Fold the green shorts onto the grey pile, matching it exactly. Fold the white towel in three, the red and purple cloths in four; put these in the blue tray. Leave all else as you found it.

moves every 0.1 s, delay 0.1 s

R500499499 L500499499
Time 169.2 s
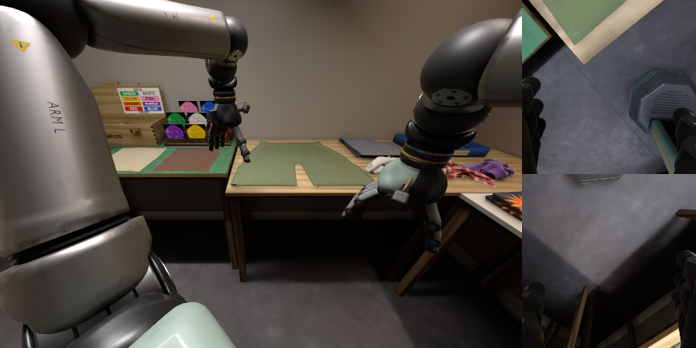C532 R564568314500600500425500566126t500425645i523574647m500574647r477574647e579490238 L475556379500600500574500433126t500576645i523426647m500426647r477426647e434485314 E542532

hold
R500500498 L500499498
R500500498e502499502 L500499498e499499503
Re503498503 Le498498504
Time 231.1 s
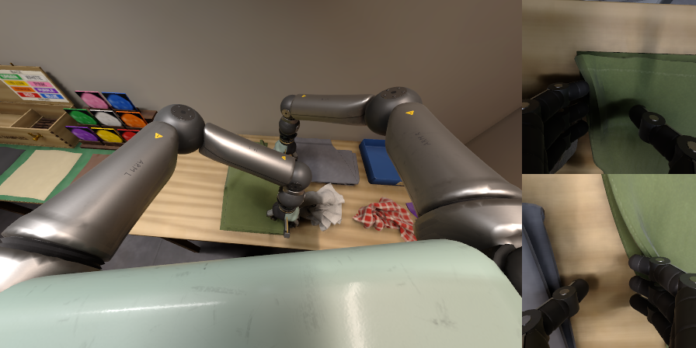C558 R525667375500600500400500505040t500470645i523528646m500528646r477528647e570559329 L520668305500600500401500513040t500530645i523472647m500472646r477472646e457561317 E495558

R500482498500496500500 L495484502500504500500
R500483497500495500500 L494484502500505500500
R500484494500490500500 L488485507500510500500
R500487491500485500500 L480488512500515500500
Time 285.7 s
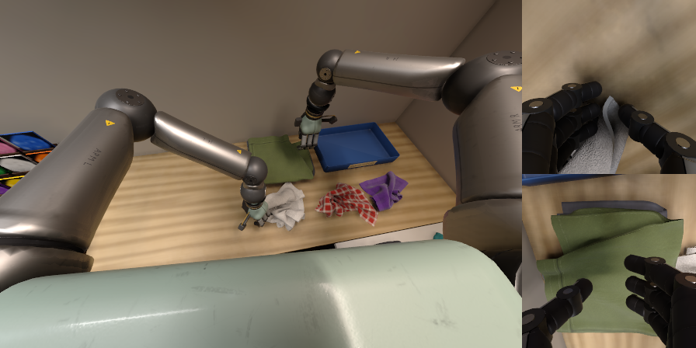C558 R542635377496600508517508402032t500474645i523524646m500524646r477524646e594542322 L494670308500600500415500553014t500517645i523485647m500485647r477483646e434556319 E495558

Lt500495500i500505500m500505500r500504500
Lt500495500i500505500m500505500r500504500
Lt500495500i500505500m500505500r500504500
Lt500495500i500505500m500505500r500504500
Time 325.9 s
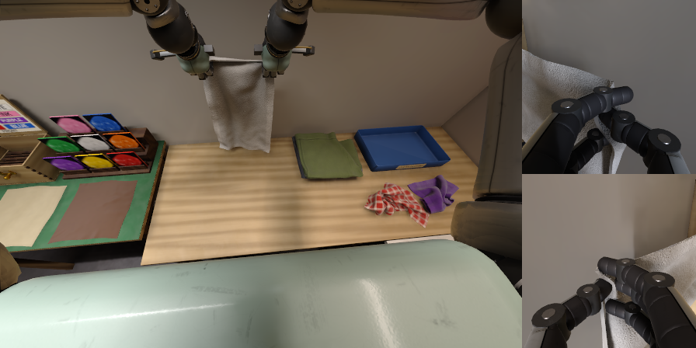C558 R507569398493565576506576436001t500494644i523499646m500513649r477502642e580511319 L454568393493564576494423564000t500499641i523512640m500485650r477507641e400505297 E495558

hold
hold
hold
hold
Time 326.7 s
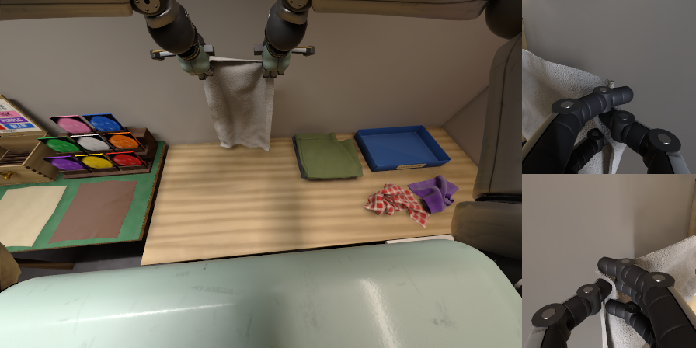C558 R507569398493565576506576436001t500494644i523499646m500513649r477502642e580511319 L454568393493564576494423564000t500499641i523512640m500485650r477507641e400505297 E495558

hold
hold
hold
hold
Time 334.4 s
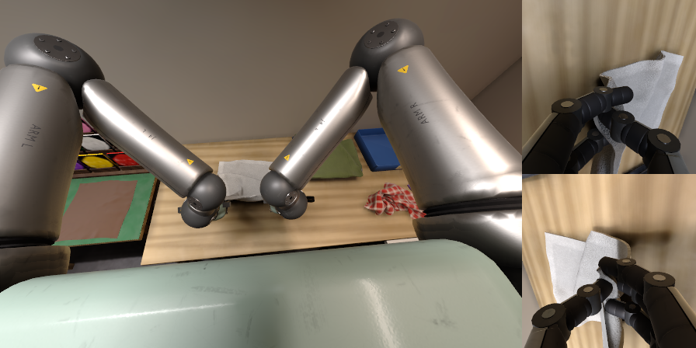C558 R514647316496589544508545411002t500494644i523500646m500513649r477502642e549536329 L462647311496589544492455589000t500498641i523512640m500485650r477508641e424537318 E495558

R502517483497500500500 L502517483497500500500
R502517484497500500500i500486493 L502517483497500500500
R502517484498500500500 L502517483497500500500
R502517483498500500500 L502516483498500500500
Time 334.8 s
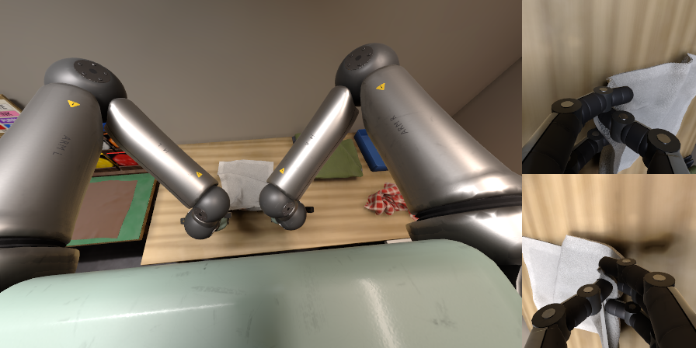C558 R514655309496591541509541409001t500494644i523500646m500513649r477502642e545544330 L463655304496591540491460591000t500498641i523512640m500485650r477508641e427545319 E495558

R502517482497500500500e493515499 L502516482498500499500
R502516483497501500500e493514498 L502516483497500499500
R501513487e495515499 L502514486
R500511489499500500500 L501511489499500500500
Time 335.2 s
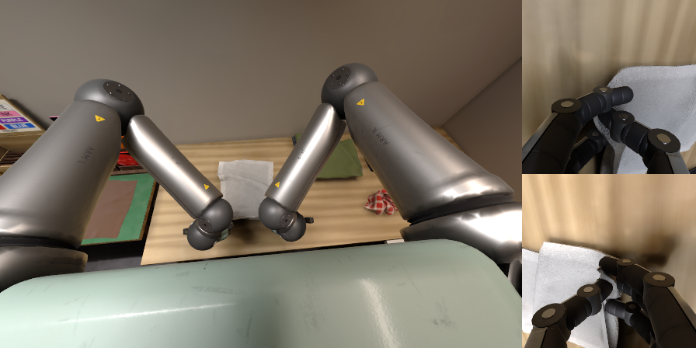C558 R515662302496593538508538408001t500494644i523500646m500513649r477502642e541552329 L464662297497593537491463592000t500498641i523512640m500485650r477508641e430554319 E495558

R501510490 L501509490499500500500
R502510490499500500500 L501509491499500500500
R501509491499500500500 L501509491499500500500
R501509491 L501509490e506510499
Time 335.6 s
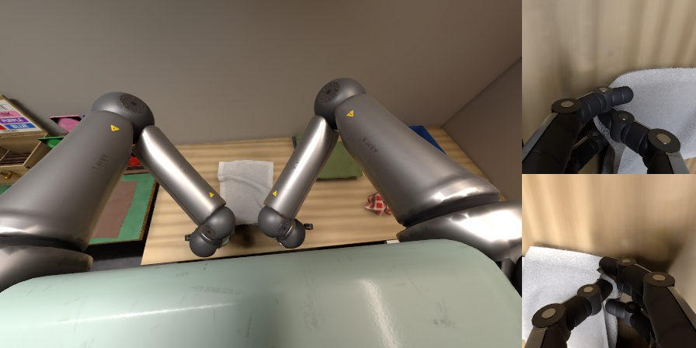C558 R515667299496593536508536407001t500494644i523500647m500513649r477502642e539557328 L464666294497593536491464593000t500498641i523512640m500485650r477508641e432559319 E495558

R501509491499500500500 L501509490499500500500e506508499
R501509490 L501509490e503510499
R501509490499500500500 L501509491499500500500
R501509491 L501509491
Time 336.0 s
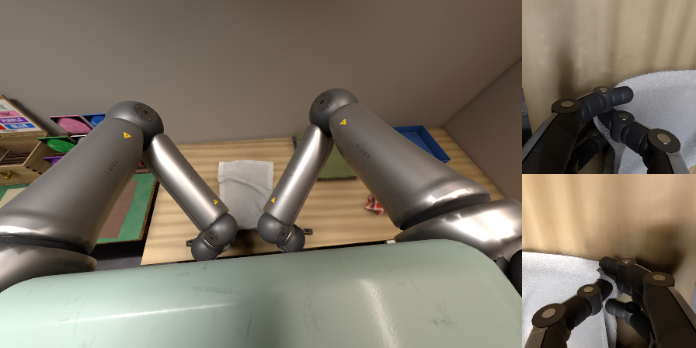C558 R516671295496594535508535407001t500494644i523500647m500514649r477502642e538562327 L464671290497594534491465593000t500498641i523512640m500484650r477508641e435563319 E495558

R501505494 L501505494
hold
hold
R500500499
R500500498499500499500 L500499498499500500500
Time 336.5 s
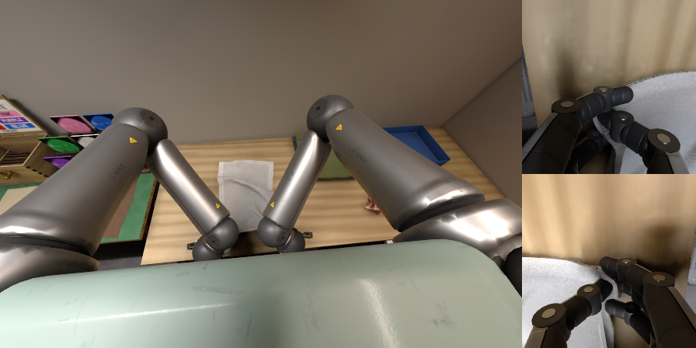C558 R516672294496594535508535407001t500494644i523500647m500514649r477502642e537564327 L464672289497594534491466593000t500498640i523512640m500484650r477508641e435565318 E495558

R501499494496500499500 L500499494497500500500
R501498490494500499500 L501498490495500499500
R502498487493500499500 L501497487493500499500
R501498486493500499500 L501497487493500500500e480500498
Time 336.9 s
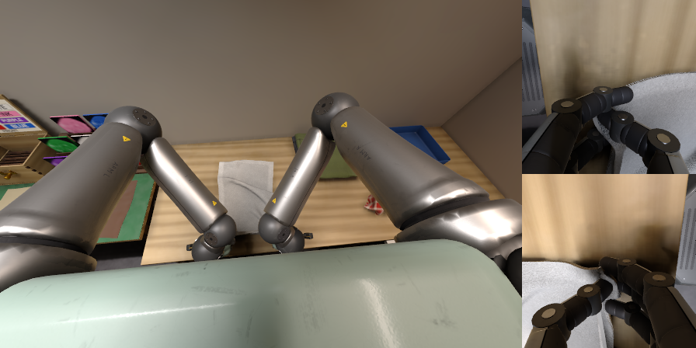C558 R516672290498596527509527404001t500495643i523500647m500514649r477502642e541563328 L464672285498596527491473596000t500498640i523512640m500484650r477508641e431564318 E495558

R501497487493501499500 L501498487493500500500e477505496
R501497487493501499500e519502503 L501498487493500499500e477505495
R501498487493500499500e523506502 L501498487493500499500e482501497
R502499488493500499500m500477490e522506501 L501498488494500499500e486499497
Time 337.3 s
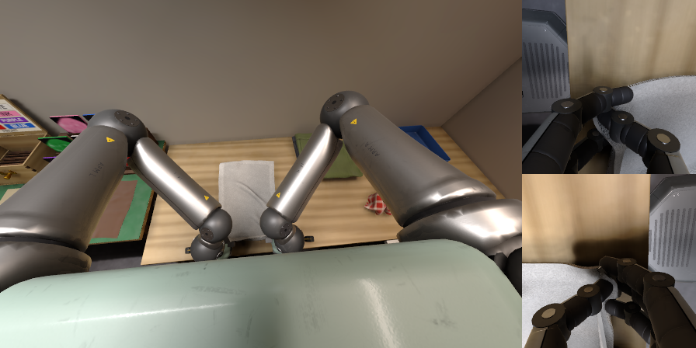C558 R517671285499598517509517402001t500495643i523500647m500514649r477502642e547563329 L465671280498598517491483598000t500498640i523512640m500484650r477508641e423565317 E495558

R502499492496500500500e514503501 L501498493496500500500
hold
hold
hold
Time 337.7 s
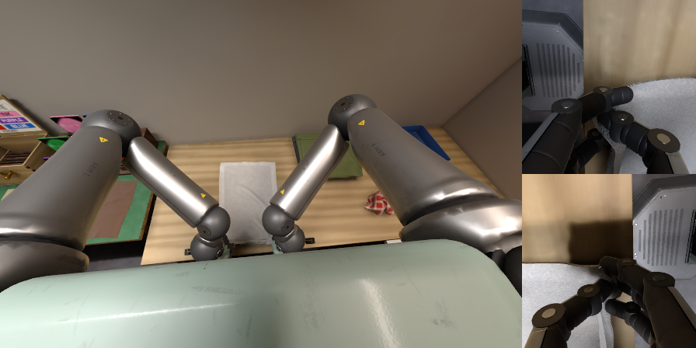C558 R517671283499599514509514401001t500495643i523500647m500514649r477502642e550565329 L465671278498599514491486599000t500498640i523512640m500484650r477508641e422565316 E495558

hold
R501499498499500500500 L500499497t500485490e492505498
R501499497t500515491i500493495m500484492r500505501 L500500496499500499500t500493495i500493503m500520492r500494502e488506495
R501500497499500500500t500494499i500512499m500501496r500518504 L500500496t500514503i500479506m500502496r500483504e487507495
R501500497t500475502i500523501m500513498r500527505 L500499497499500500500t500532505i500460507m500488497r500470505e489508495
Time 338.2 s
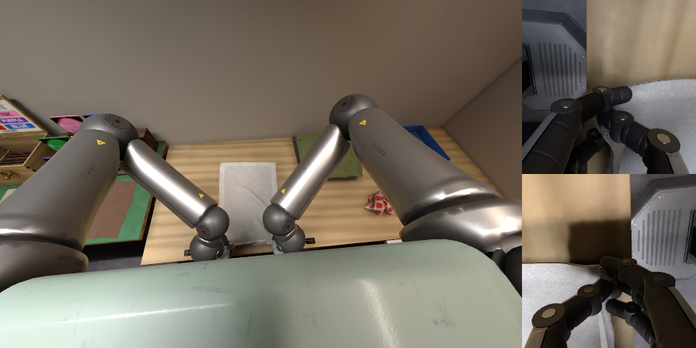C558 R517671282499599512509512401002t500495643i523503646m500515648r477506643e551565329 L465671277499599513491487599000t500499640i523506642m500484650r477502643e418567315 E495558

R501499497499500500500t500473502i500528500m500516498r500525504 L500499497t500532505i500466504m500483496r500467503e492504498
R501499496499500500500t500473502i500522500m500517500r500517502 L500500497499500500500t500531503m500483498r500476502
R501499497499500500500t500486500i500514499r500508500 L500499497t500516500i500487500m500491499r500486500
R501500497499500500500i500506500m500504500 L500499497499500500500t500508500
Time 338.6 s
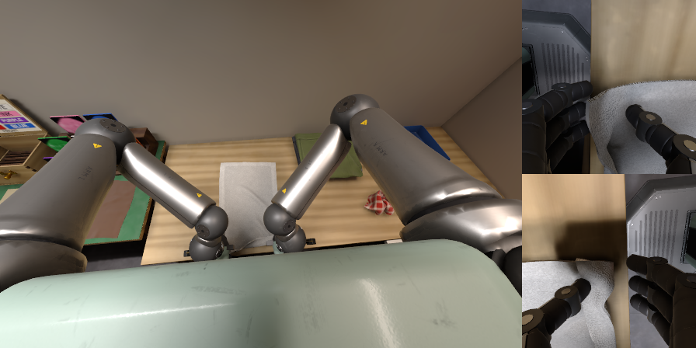C558 R517671281499599511509511401046t500468645i523530646m500531647r477531647e551565329 L465671276499599511491489599046t500532645i523473647m500469646r477471646e417569314 E495558

R501500497499500500500 L500500497t500502500r500497500
R501499497499500500500 L500500497499500499500
R501499497499500500500 L500500496
R500499497499500500500 L500499496499500500500
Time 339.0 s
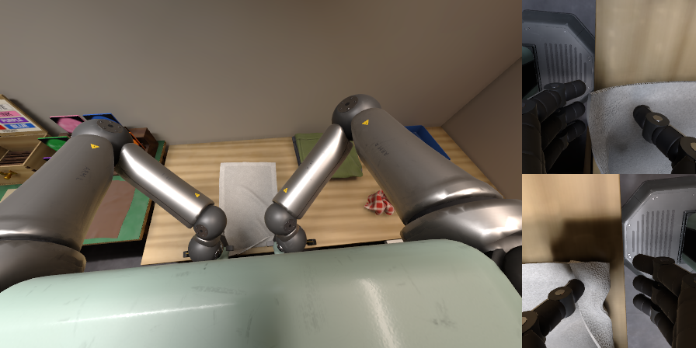C558 R518671280499600509509509401048t500466645i523532647m500532647r477532646e553565329 L465671275500600510491490599048t500534645i523469647m500468646r477468646e415569314 E495558

hold
R501499498
hold
Rt500501500
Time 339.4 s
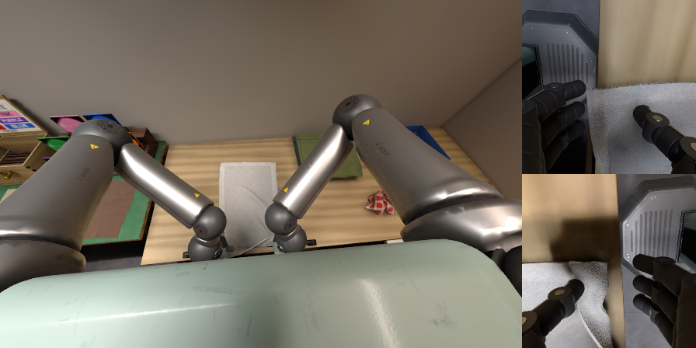C558 R518671280499600509509509401049t500466645i523532647m500532647r477532646e553565329 L465671275500600509491491599048t500534645i523469647m500468646r477468646e415569314 E495558

R500500499
R500499499 L500498499
R501493500499500500500 L499492500499500500500
R502486500 L499486500
R502482501499500500500 L499483500499500500500
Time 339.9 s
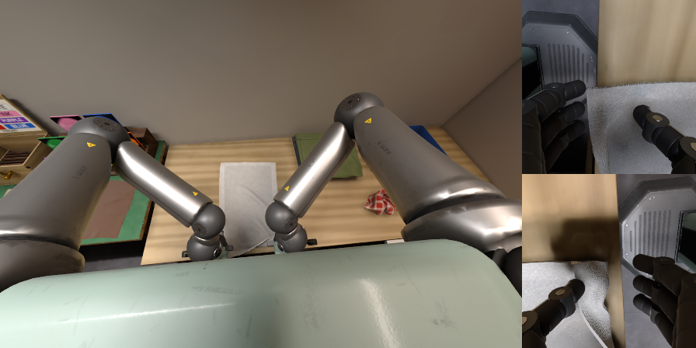C558 R518668280499600508509508401048t500466645i523532647m500532647r477532646e554562329 L464668275500600508491492599048t500534645i523469647m500468646r477468646e414566314 E495558

R502482501499500500500 L498482500498500500500
R502483500498500500500 L497482501498500500500
R502483501 L497483503
R501486511499500500500 L497486510499500500500
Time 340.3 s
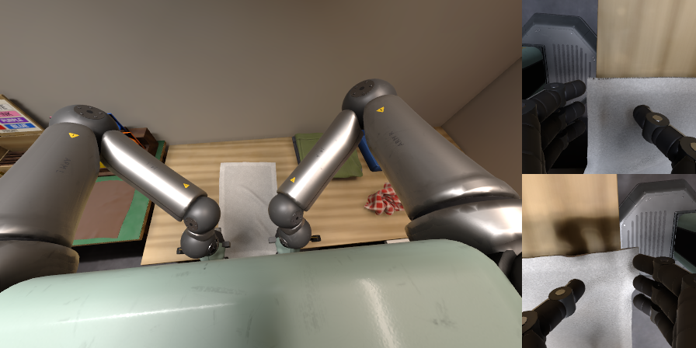C558 R519660281499600505509505401048t500466645i523532647m500532647r477532646e557556330 L463660276500600506491494599048t500534645i523469647m500468646r477468646e412559315 E495558

R501489521499500500500 L496489519498500500500
R502490525 L494490524
R502490525499500500500 L494490525499500500500
R502490526498500500500 L494490525499500500500
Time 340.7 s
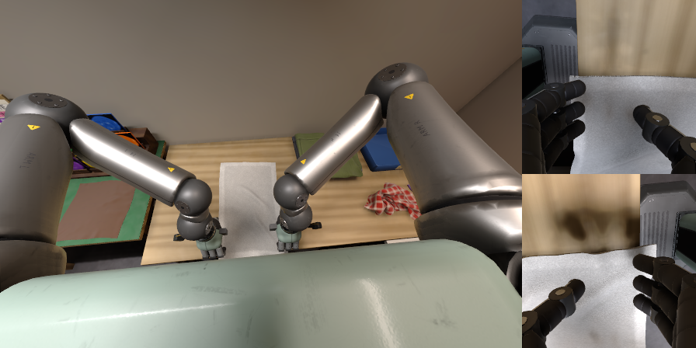C558 R520656291499600504509504401048t500466645i523532647m500532647r477532646e568548330 L461656285500600503491497600048t500534645i523469647m500468646r477468646e402552311 E495558

R502490526 L495490525499500500500e483483492
R502490525499500500500e517483496 L494490524e486483493
R502490525 L494490524499500500500
R501490525499500500500 L494490525499500500500
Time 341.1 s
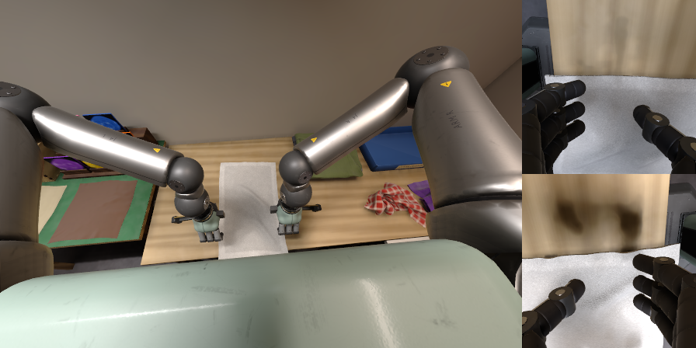C558 R520652302500600502509502400048t500466645i523532647m500532647r477532646e576541328 L458652297500600502491498600048t500534645i523469647m500468646r477468646e395545308 E495558

R501490525 L494490525499500500500
R502490526499500500500 L494490524499500500500
R502490524 L495491522499500500500
R501494513 L497494514
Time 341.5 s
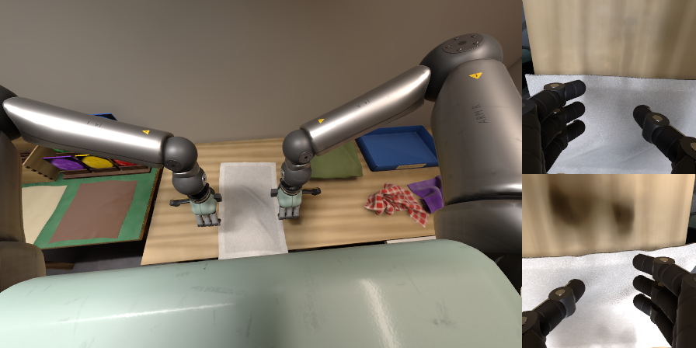C558 R521648313500600500510500400048t500466645i523532647m500532647r477532646e582537326 L455648307500600500491500600048t500534645i523469647m500468646r477468646e391541305 E495558

hold
R500499499
hold
R500501499 L501501499
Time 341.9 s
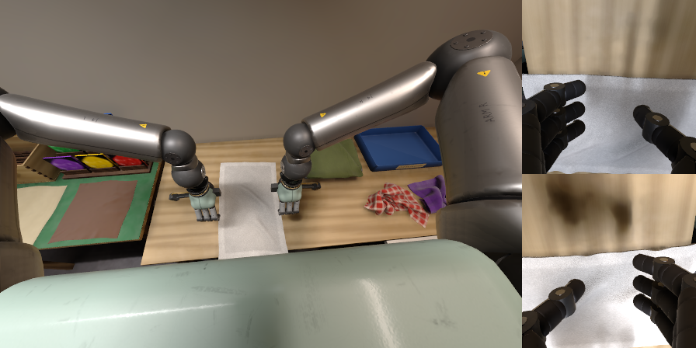C558 R521647315500600500510500400048t500466645i523532647m500532647r477532646e582537326 L455647309500600500491500600048t500534645i523469647m500468646r477468646e391540304 E495558

R498510497499501500500 L504509498
R495518495 L507518498499500500500
R493522494499500499500 L507522498
R493523494 L507522498499500500500e511514508
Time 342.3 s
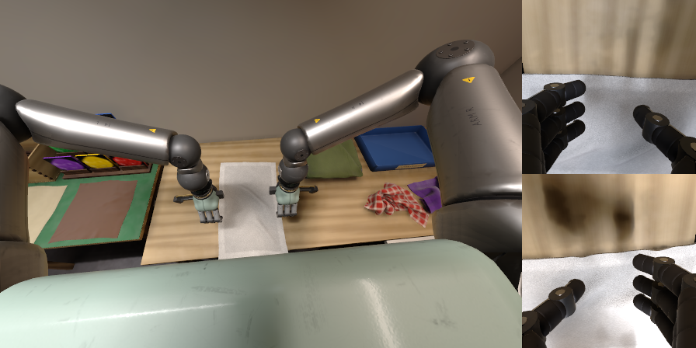C558 R519654313500600499509499400048t500466645i523532647m500532647r477532646e579542328 L457654308500600499491501600048t500534645i523469647m500468646r477468646e394545307 E495558

R493522494499500500500 L507522497
R494522493 L508522497499500500500
R494522493499500500500e487516502 L508522497
R493522494 L508522497499500500500
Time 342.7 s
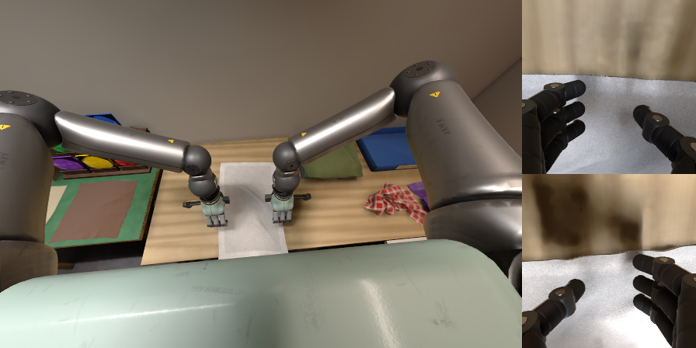C558 R516664311501600497509497400048t500466645i523532647m500532647r477532646e573550329 L460664308500600497491503600048t500534645i523469647m500468646r477468646e399552309 E495558

R493522495499500500500 L507522498
R494520494 L507520498499500500500
R496512496 L504512498
hold
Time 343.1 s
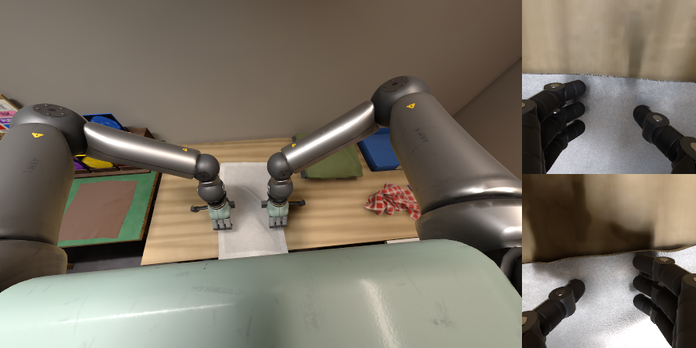C558 R513672309501600496509496400048t500466645i523532647m500532647r477532646e569556329 L463672307500600495491505599048t500534645i523469647m500468646r477468646e402559310 E495558

L501499499
hold
hold
hold
R500500499 L500500499
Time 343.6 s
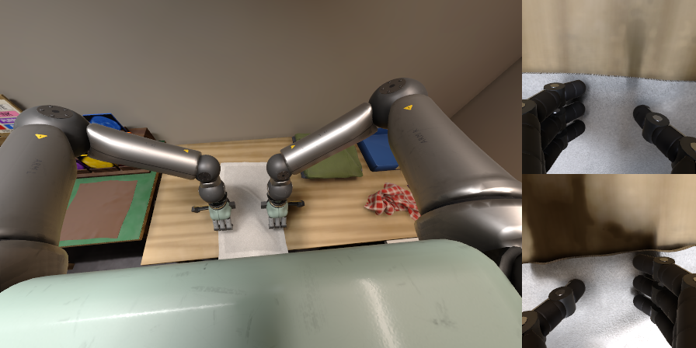C558 R513672309501600496509496400048t500466645i523532647m500532647r477532646e569556329 L463672307500600496491504600048t500534645i523469647m500468646r477468646e402559311 E495558

R500501499 L500501499
R500502498 L500502499
R501503499 L500502499
R501503499 L500502499
R501502499 L500502499
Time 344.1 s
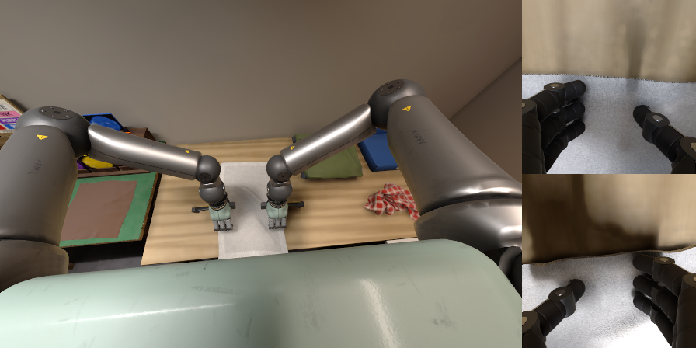C558 R513673309501600496509496400048t500467645i523532647m500532647r477532646e569557329 L463673307500600495491504600048t500534645i523469647m500468646r477468646e403559311 E495558

R500502499 L501503499
L501503499
R501502499t500499501 L500503499
hold
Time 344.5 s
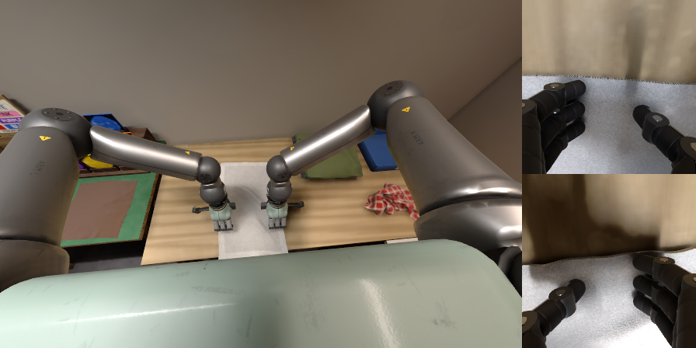C558 R513674309501600496509496400047t500467644i523532647m500532647r477532646e569558329 L463674307500600496491504600048t500534645i523469647m500468646r477468646e403560311 E495558

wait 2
Rt500503500i500496500m500496500r500497500 Lt500497500i500504500m500503500r500503500
Rt500505500i500495500m500495500r500495500 Lt500495500i500505500m500504500r500505500
Ri500495500m500495500 Li500505500m500504500
Rt500505500i500495500m500495500r500495500 L500501498i500505500m500504500r500505500
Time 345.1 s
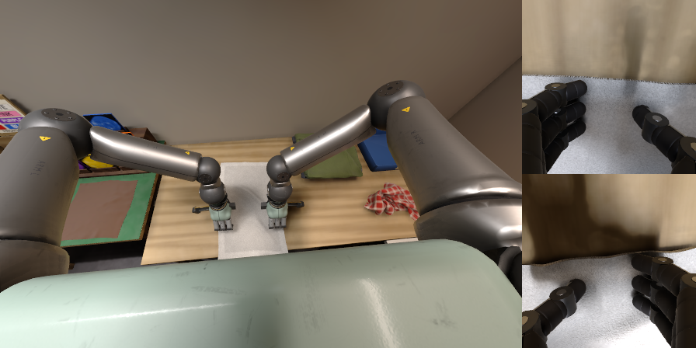C558 R513674309500600497509497400043t500468645i523529647m500529647r477530646e569558329 L463674307500600497491503600044t500532645i523472647m500470646r477471646e403560311 E495558

Rt500505500i500495500m500495500r500495500 Lt500495500i500505500m500504500r500505500
Rt500505500i500495500m500495500 L500502498i500505500m500504500
Rt500505500i500495500m500495500r500495500 Lt500495500i500505500m500504500r500505500
Rt500505500i500495500m500495500r500495500 Li500505500m500504500r500505500
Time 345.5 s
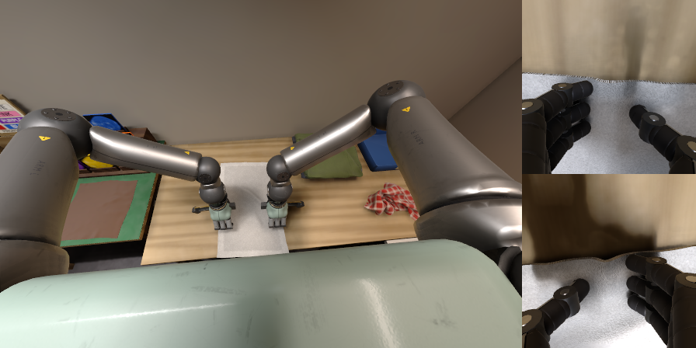C558 R513674309500600497509496400034t500472645i523524647m500524647r477525646e569558329 L463674307500600496491504600037t500529645i523477647m500475646r477475646e403560311 E495558

Rt500505500i500495500m500495500 Lt500496500i500505500m500504500r500505500
Rt500505500i500495500m500495500r500495500 Lt500496500i500505500m500504500r500505500
Rt500505500i500495500m500495500r500495500 Lt500496500i500505500m500504500r500505500
Rt500505500i500495500m500495500 L500503498t500496500i500505500m500504500r500505500
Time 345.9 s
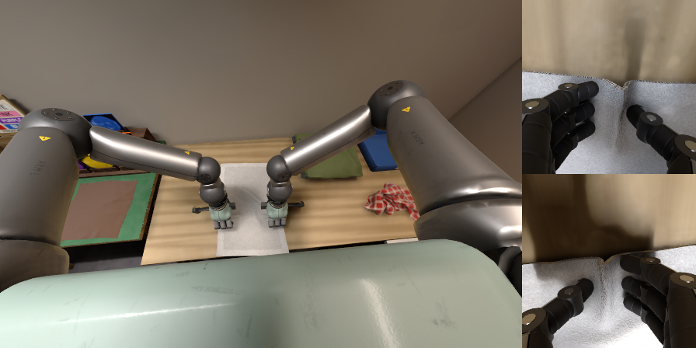C558 R513674309501600496509496400025t500476645i523519647m500519647r477520646e569558329 L463674307500600496491504600030t500526645i523482647m500479646r477481647e403560311 E495558

R500503499t500505500i500495500m500495500r500495500 Lt500496500i500505500m500504500r500505500
Rt500505500i500495500m500495500r500495500 L500502498t500496500i500505500m500504500r500505500
R501502498t500505500i500495500m500495500 Lt500496500i500505500m500504500r500505500
R501502499t500505500i500495500m500495500r500495500 L500502499t500496501i500505500m500504501r500505500
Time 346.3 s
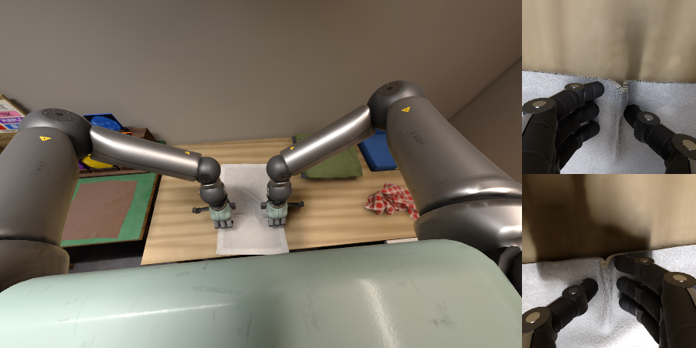C558 R513674309501600496509496400016t500481645i523513647m500514647r477515646e569558330 L463674307500600496491504600022t500523644i523487647m500484646r477485647e403560311 E495558

Rt500505500i500495500m500495500r500495500 Lt500496501i500505500m500504501r500505500
Rt500505500i500495500m500495500r500495500 Lt500496500i500506500m500504500r500505500
Rt500505500i500495500m500494500r500495500 Lt500495500i500506500m500506500r500506500
Rt500501500i500495500m500494500r500495500 Lt500495500i500506500m500506500r500506500
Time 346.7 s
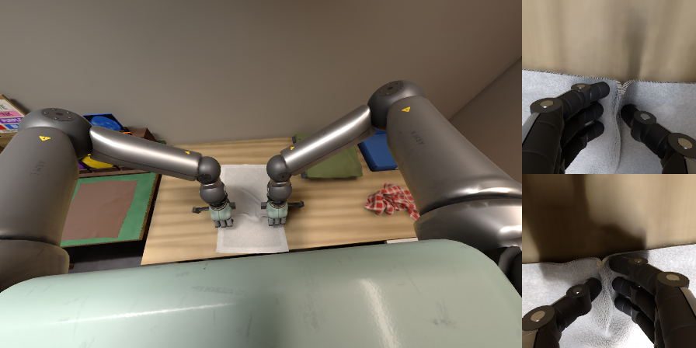C558 R513674309501600496509496400008t500484645i523508647m500510647r477510647e569558330 L463674307500600496491504600015t500520645i523493647m500488647r477490647e403560311 E495558

Ri500494500m500494500r500495500 Lt500495500i500506500m500506500r500506500
R501502499i500494499m500498499r500495500 Lt500500499m500507499r500507499
Ri500494499r500495500 Lt500500499i500504499m500507499r500507499
Rr500495500 L500502499m500507499
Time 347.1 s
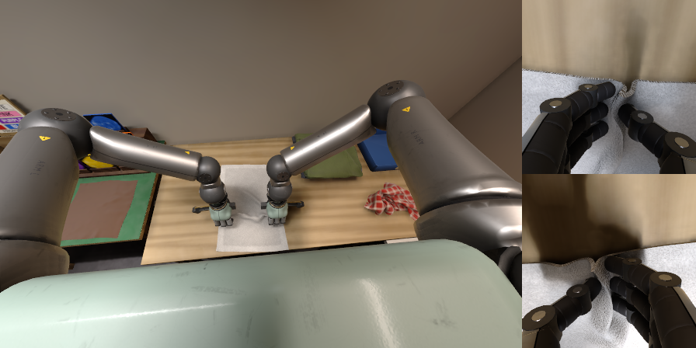C558 R513673309501600496509496400007t500483646i523504647m500508647r477505647e569558330 L463674307500600496491504600008t500519645i523498648m500493647r477495647e403560311 E495558

Rt500507497m500495498r500498498 Lm500502499r500502499
Rt500517493i500492496m500489496r500493496 Lt500489497i500506497m500506497r500505497
Rt500526487i500487493m500484494r500489494 Lt500479491i500511494m500511494r500510494
Rt500527486i500487493m500483493r500489494 Lt500473487i500514492m500515492r500514493
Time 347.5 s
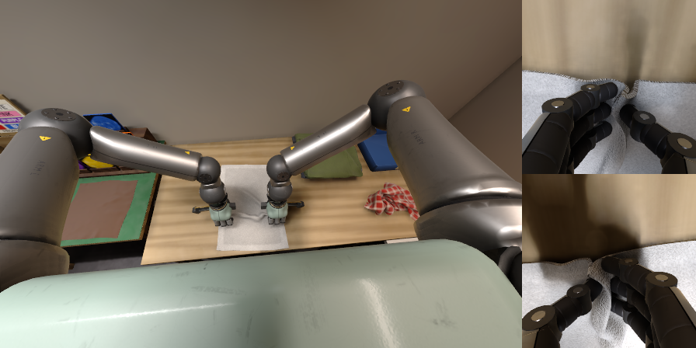C558 R513674309501600496509496400004t500486644i523500646m500507647r477501645e569558330 L463674307500600496491504600006t500518644i523501646m500495647r477499646e403560311 E495558

L500502499
R501502499r500493496 L500502499i500508496
Ri500496498 Lr500507496
hold
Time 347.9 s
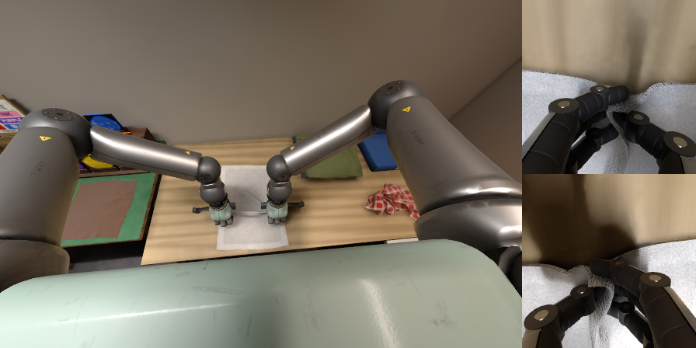C558 R513674309501600496509496400002t500488644i523492642m500508647r477497643e569558329 L463674307500600496491504600002t500513643i523510641m500493647r477505643e403560311 E495558

R501503499
hold
R501502499 L500503499
hold
L500502499
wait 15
R500498501501500500500 L500497501501499500500
R500493503502500500500 L500492503503499500500
R500489504503500500500m500482492 L499489504504500500500
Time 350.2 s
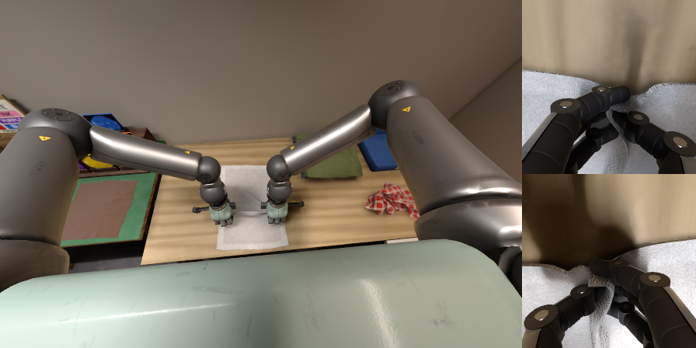C558 R513673309500600497509497400002t500488644i523492642m500508647r477497643e569557329 L463673308500600497490503599001t500512642i523511641m500493647r477505643e402559311 E495558

R500487503503500500500 L499487504503500500500
R499487503503500501500r500494497 L500487504503500500500i500502499
R499488504503500501500 L500487504503500501500
R500488504504500500500 L500487504504500501500
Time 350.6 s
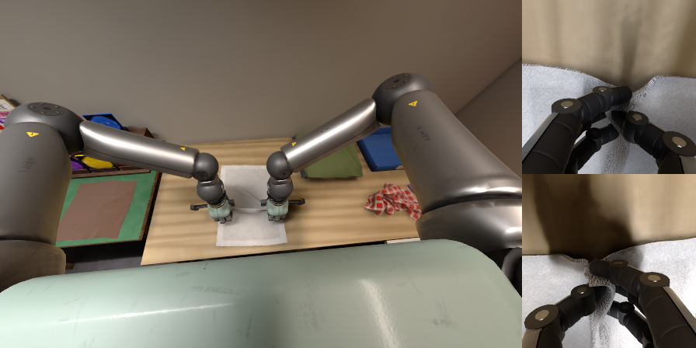C558 R513668311500600501509501400002t500488644i523491642m500508647r477496643e570553329 L463668310500600502491498600001t500512642i523511641m500493647r477505643e401555310 E495558

R500488506504500500500 L500487505504500500500
R499486509504500500500 L499485509504499500500
R498483513505500500500 L499483513505500501500
R498481516506500501500 L499482515506500501500
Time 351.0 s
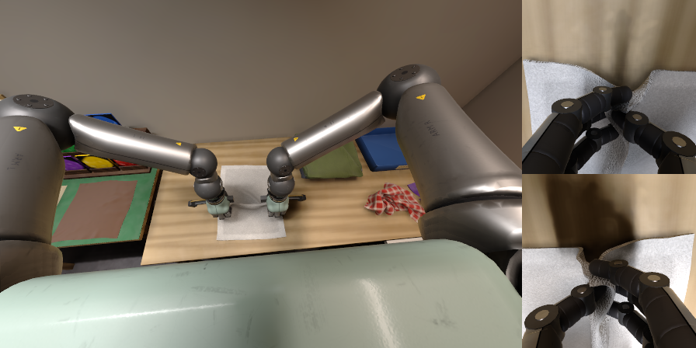C558 R513662315500600507509507401002t500488644i523491642m500508647r477496643e570548330 L462662313499600507490492599001t500512642i523511641m500493647r477505643e401551310 E495558

R499482516506500501500 L498481516506500501500
R499482515506500500500 L498481516505500500500
R499482515505500500500e501483499 L499482516505500500500
R498481516505500500500 L499482516506500501500e501486500
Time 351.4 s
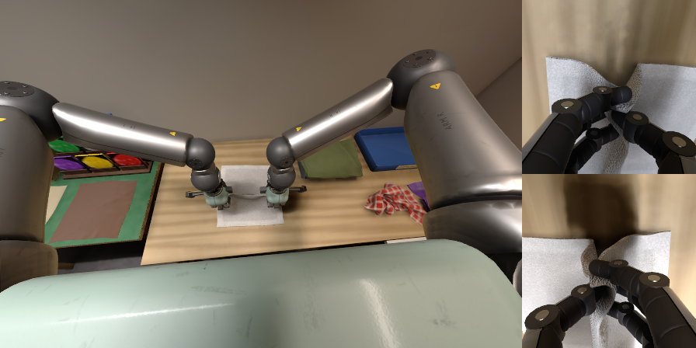C558 R512654323499599516509516402002t500489644i523491641m500508647r477496643e571541329 L461654321499599515490485598001t500512642i523512641m500493647r477505643e399545310 E495558

R499482516506500500500 L499482515506500501500e501486500
R499482516506500501500 L499481516506500501500e500485499
R499482516506500501500 L499482515506500501500
R499482515506500500500 L499482515506500500500
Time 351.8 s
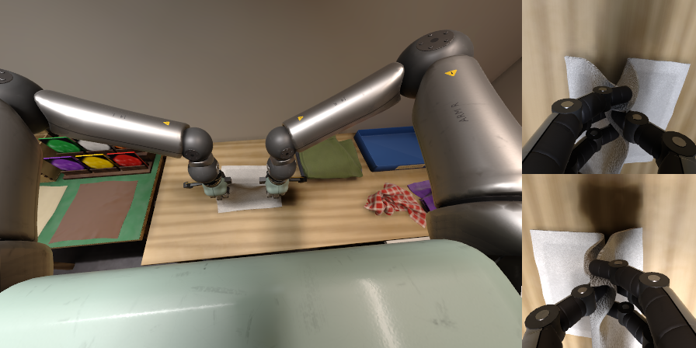C558 R511646330498597523508523403002t500489644i523491641m500508647r477496643e572535328 L461646328498597524491476597001t500512642i523512641m500493647r477505643e400539309 E495558

R499481516506500500500m500481492 L499481516506500500500
R498482515506500501500 L498482515505500501500
R499482516506500501500 L498482516505500501500
R499482516506500500500r500494497 L499482515506500500500
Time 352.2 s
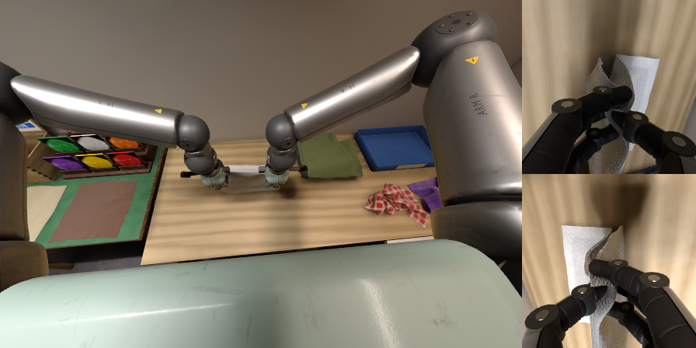C558 R510639337497595532508532406002t500489644i523491641m500508647r477496643e573530327 L460638336497595532491468594001t500512642i523512641m500493647r477506643e399534308 E495558

R499483514505500500500 L499483514506500500500
R499489508 L499489509
hold
R500499499501500500500
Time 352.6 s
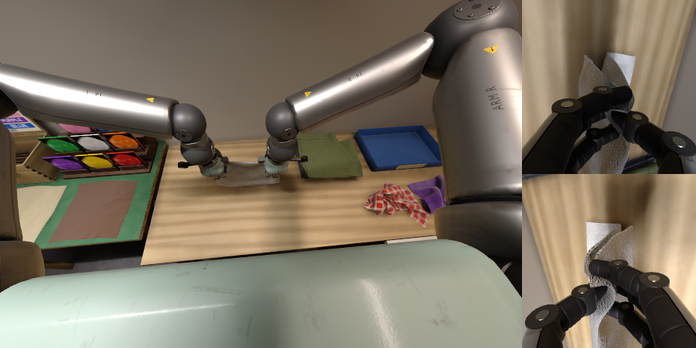C558 R510633343497593537508537407002t500489644i523491641m500508647r477496643e573527327 L460633341497593537491463592001t500512642i523512641m500493647r477506643e398532307 E495558

hold
hold
hold
hold
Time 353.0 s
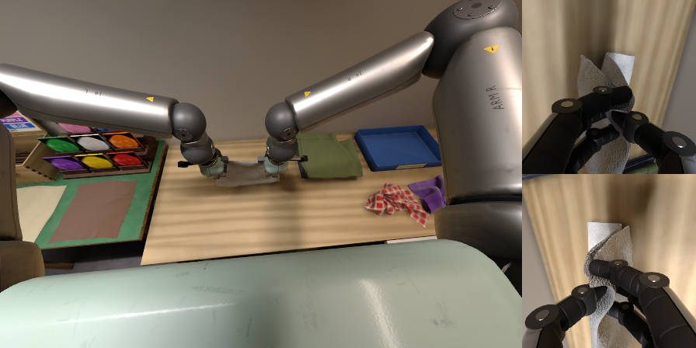C558 R510633343497593537508537408002t500489644i523491641m500508647r477496643e573527327 L460633341497593537491463592001t500512642i523512641m500493647r477506643e398532307 E495558

hold
hold
hold
hold
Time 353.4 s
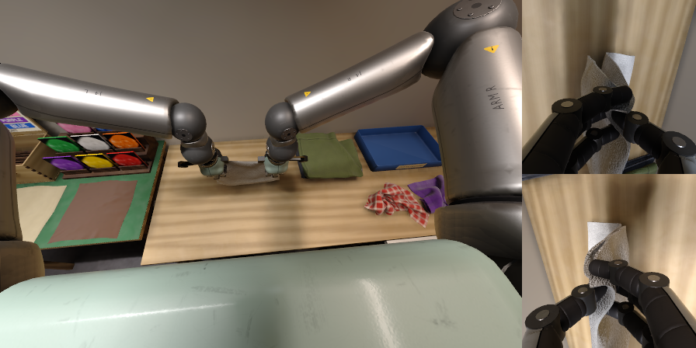C558 R510633343497593537508537408002t500489644i523491641m500508647r477496643e573527327 L460633341497593537491463592001t500512642i523512641m500493647r477506643e398532307 E495558

hold
hold
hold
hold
